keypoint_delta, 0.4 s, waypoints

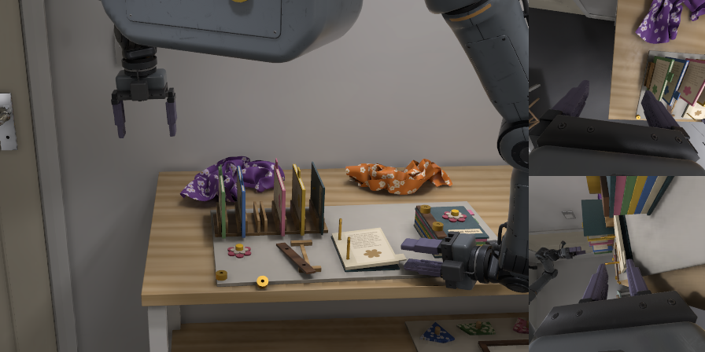R 286 686 1296, -83 16 54, 21 98 2, 34. L -236 505 1491, 5 100 5, 100 -5 -1, 94. Base. Camera 731, 0 38 93, 100 -1 0

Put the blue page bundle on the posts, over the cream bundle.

R515477491500500500500500500 L500500500 B500500500
